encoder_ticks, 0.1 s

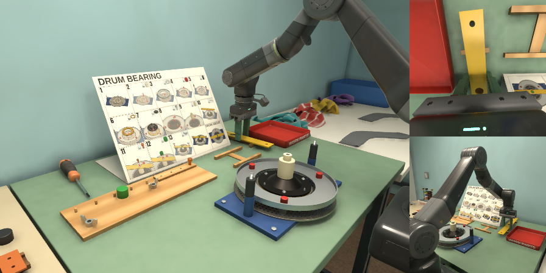R joints 1 57 63 0 61 -4, 680 -77 874, -1 0 -100, -6 100 0, 40. Torso joints 464. Base. Camera 76 754 1239, 65 -68 -34, -72 -70 2
2060,2696,2763,2046,2738,2001,40,464,0,0,2048

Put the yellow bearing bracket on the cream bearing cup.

2053,2643,2796,2047,2753,2018,30,465,0,0,2048
